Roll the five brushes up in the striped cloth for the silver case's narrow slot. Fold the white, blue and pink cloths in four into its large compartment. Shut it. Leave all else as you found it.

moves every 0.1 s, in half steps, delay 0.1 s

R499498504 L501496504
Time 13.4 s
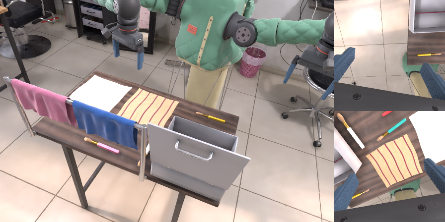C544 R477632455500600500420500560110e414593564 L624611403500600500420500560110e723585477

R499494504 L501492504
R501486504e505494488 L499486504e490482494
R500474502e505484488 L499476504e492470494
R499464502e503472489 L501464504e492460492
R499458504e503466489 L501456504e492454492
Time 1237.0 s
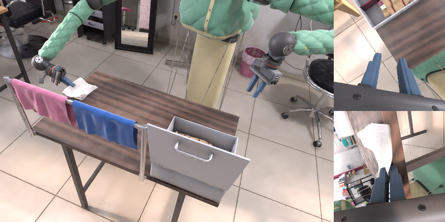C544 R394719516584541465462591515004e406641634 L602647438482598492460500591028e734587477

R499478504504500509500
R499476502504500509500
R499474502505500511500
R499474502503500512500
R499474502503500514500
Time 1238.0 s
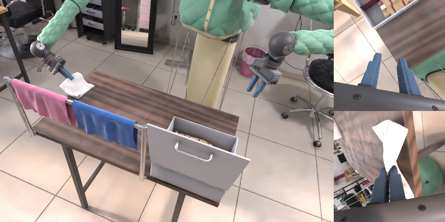C544 R394708516574560469445580522004e401628642 L602647438482598492460500591028e734586477

R508464498508500516500
R510462498509500518500
R514464497509498518500
R513462495507498519500
R515460492506498517500
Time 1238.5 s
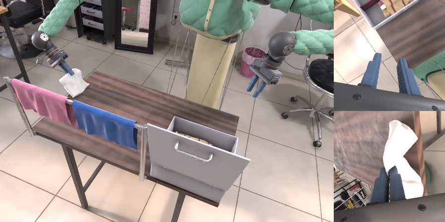C544 R396698515563574475432568528004e398620645 L602647438482598492460500591028e734586477

R518460491505498513500
R525458485505500511500
R532456479505500511500e491478480
R537456476505498511500e491482473
R541456473503498512500e493486471
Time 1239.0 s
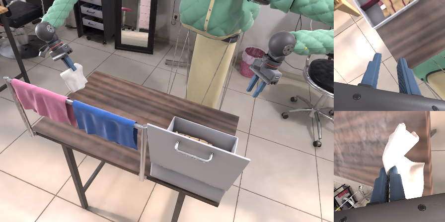C544 R402688512553582479423557530004e396614645 L602647438482598492460500591028e734587477

R544458470503498512500e495494464
R543462468504500509500e495494464
R543464468504500509500
R543468468504500509500
R543472468502498508500
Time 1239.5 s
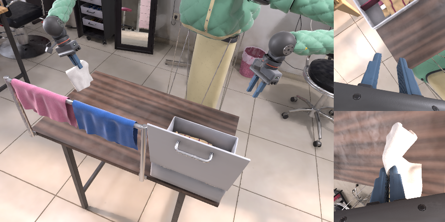C544 R413678503544588483418548532004e395611638 L602647438482598492460500591028e734586477

R540478471501498504500
R526484481500500502500
hold
hold
hold
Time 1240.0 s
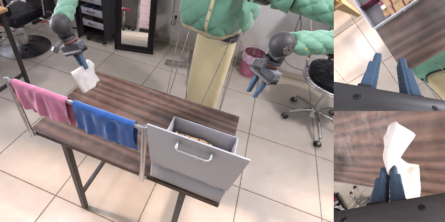C544 R421674497541590484416544532004e394610632 L602647438482598492460500591028e734587477

hold
hold
hold
hold
R518490489
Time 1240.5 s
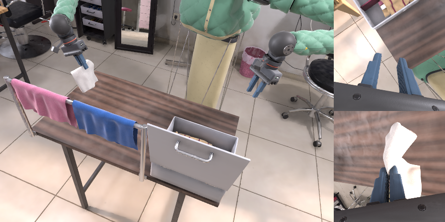C544 R421674497541590484416544532004e394610632 L602647438482598492460500591028e734587477

R537482474
R545478466500500502500
R546478463e500498451
R543480466
R544480464
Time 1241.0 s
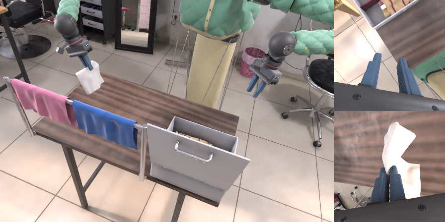C544 R429670490540590484416543532004e394610624 L602647438482598492460500591028e734586477

R545482466
R546482463
R546482463
R546482461500500502500
R546484461e507498440
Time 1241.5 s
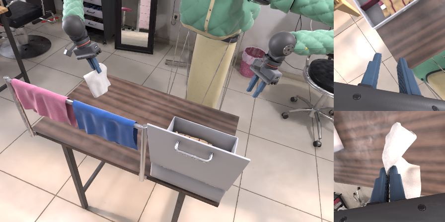C544 R442666480540590485416543532004e395611613 L602647438482598492460500591028e734586477

R546484461
R546484461
R546486463
R546486463
R546486461499500502500
